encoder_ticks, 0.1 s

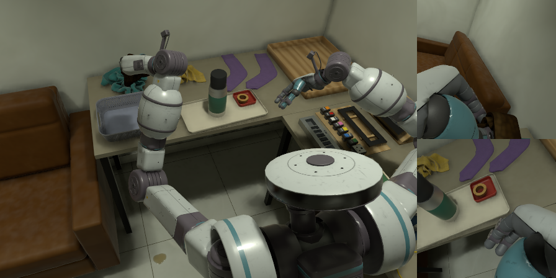R joints 120 66 -60 116 98 -80 96, 675 -203 1056, -15 75 -64, 78 -31 -54, 91, tips 21 2 153, 30 114 155, 6 114 155. L joints 101 22 -18 102 -11 -114 97, 890 338 1187, 79 -3 -61, -5 -100 -1, 0, tips 23 -54 153, 23 -83 154, 9 -56 79. Torso joints 276. Base. Camera -178 373 1890, 65 -21 -73, -28 -96 2
3412,2804,1365,3369,3164,1142,3135,91,21,2,153,30,114,155,6,114,155,3201,2294,1843,3208,1920,746,3150,0,23,-54,153,23,-83,154,9,-56,79,276,0,0,2048

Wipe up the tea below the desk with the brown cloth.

3412,2804,1365,3369,3165,1141,3135,91,21,3,153,30,114,155,6,114,155,3202,2294,1843,3209,1920,745,3150,0,28,-96,127,31,-40,135,9,-55,79,276,0,0,2048
